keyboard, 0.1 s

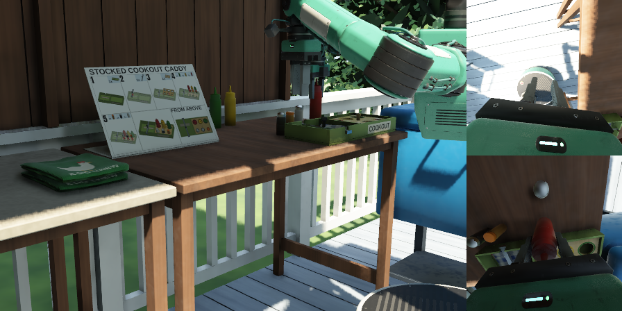R 331 207 2084, 0 100 1, 72 -1 69, 47. L 163 115 1280, 1 100 0, -41 1 91, 30. Base. Camera 1142, 0 21 98, 100 0 0

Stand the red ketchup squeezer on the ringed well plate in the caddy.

R> d10 r16 s15 x5
